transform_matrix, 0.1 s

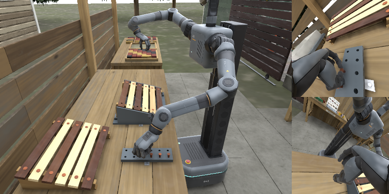R 418 -420 291, 0 1 -100, -77 64 1, 43, tips 17 17 124, 26 77 125, 6 76 125, -15 77 121. L 595 556 21, 0 0 -100, -89 -45 0, 2, tips 17 -32 108, 25 -56 109, 6 -44 69, -13 -40 61. Base. Camera 692 1239 702, -15 -87 -47, -99 17 -1
right matrix: -0.637 -0.771 -0.002 0.418 -0.771 0.637 0.008 -0.420 -0.005 0.006 -1.000 0.291; gripper: 0.043; thumb: 0.017 0.017 0.124; index: 0.026 0.077 0.125; middle: 0.006 0.076 0.125; ring: -0.015 0.077 0.121
left matrix: 0.446 -0.895 0.004 0.595 -0.895 -0.446 -0.003 0.556 0.004 -0.002 -1.000 0.021; gripper: 0.002; thumb: 0.017 -0.032 0.108; index: 0.025 -0.056 0.109; middle: 0.006 -0.044 0.069; ring: -0.013 -0.040 0.061
base: 0.000 0.000 0.000

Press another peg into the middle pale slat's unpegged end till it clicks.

right matrix: -0.637 -0.771 -0.002 0.418 -0.771 0.637 0.008 -0.419 -0.005 0.006 -1.000 0.291; ring: -0.015 0.076 0.121
left matrix: 0.446 -0.895 0.005 0.595 -0.895 -0.446 -0.004 0.555 0.006 -0.002 -1.000 0.025; gripper: 0.000; thumb: 0.018 -0.038 0.105; index: 0.025 -0.051 0.106; middle: 0.006 -0.044 0.066; ring: -0.013 -0.041 0.059
base: 0.000 0.000 -0.001
